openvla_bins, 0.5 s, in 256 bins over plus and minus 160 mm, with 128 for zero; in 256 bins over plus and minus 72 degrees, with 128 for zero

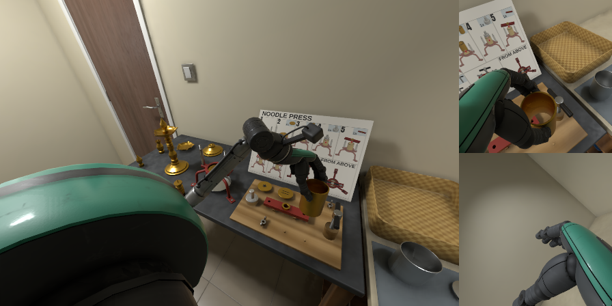R 555 207 -142, 11 -63 77, 95 -16 -27, 96, tips 15 -12 123, 21 106 124, 4 106 125, -13 107 122, -28 104 102. L 218 91 421, 40 90 17, -71 42 -56, 51, tips 15 -14 124, 24 -80 125, 6 -80 125, -10 -42 56, -22 -42 51. Base. Head 52 29. Camera 520, -8 -84 -54

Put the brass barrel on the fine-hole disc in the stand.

128 128 128 128 128 128 255 128 128 128 128 128 128 128 128 128 128 128 128 128 128 128 75 69 147 128 104 117 97 128 128 128 128 128 128 128 128 128 128 128 128 128 128 128 128 128 128 128 128
